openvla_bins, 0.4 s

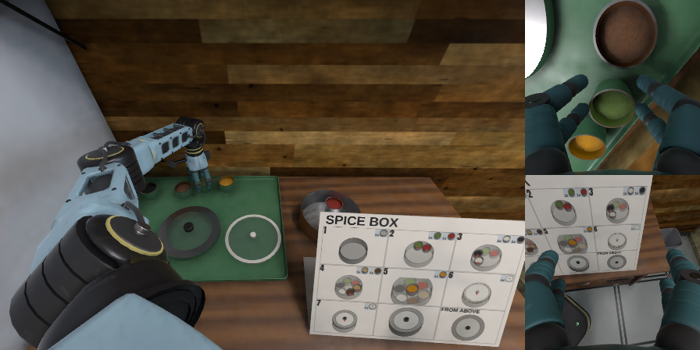R 417 218 266, 12 1 99, 99 6 -12, 112, tips 19 -66 131, 19 66 131, -19 66 131, -19 -66 131. L -231 25 846, -4 76 65, -50 -58 64, 51, tips 19 33 131, 19 -34 131, -19 -36 131, -19 35 131. Base. Head 45 42. Camera 636, 0 -74 -67

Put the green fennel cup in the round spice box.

128 128 128 128 128 128 255 128 128 128 128 128 128 128 128 128 128 128 128 128 128 128 128 128 128 0 128 119 126 128 139 124 128 140 124 128 117 124 128 128 128 128 128
